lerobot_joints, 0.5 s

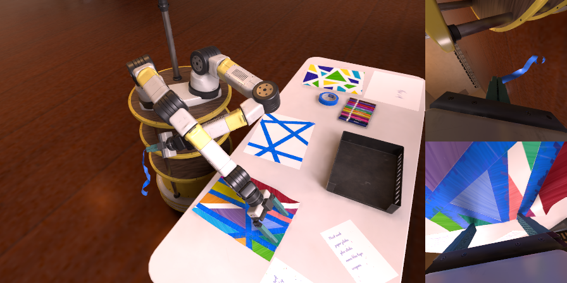R joints -15 83 20 51 -12 13 -28, 820 275 18, 45 51 -73, -75 66 0, 110. L joints 33 86 61 121 -39 29 -24, 355 -190 94, -43 -77 -47, 72 2 -69, 1. Camera 1220 3 929, -71 9 -70, 19 98 -7
{"right_j1.pos": -15.3, "right_j2.pos": 83.2, "right_j3.pos": 19.7, "right_j4.pos": 50.7, "right_j5.pos": -12.3, "right_j6.pos": 13.4, "right_j7.pos": -28.0, "right_grip.pos": 100, "left_j1.pos": 32.8, "left_j2.pos": 86.0, "left_j3.pos": 60.6, "left_j4.pos": 120.9, "left_j5.pos": -39.0, "left_j6.pos": 28.8, "left_j7.pos": -23.7, "left_grip.pos": 1}

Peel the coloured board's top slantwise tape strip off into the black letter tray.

{"right_j1.pos": -15.7, "right_j2.pos": 84.2, "right_j3.pos": 19.1, "right_j4.pos": 49.8, "right_j5.pos": -12.4, "right_j6.pos": 14.1, "right_j7.pos": -27.9, "right_grip.pos": 100, "left_j1.pos": 48.6, "left_j2.pos": 71.9, "left_j3.pos": 64.9, "left_j4.pos": 123.6, "left_j5.pos": -35.0, "left_j6.pos": 44.6, "left_j7.pos": -25.7, "left_grip.pos": 0}
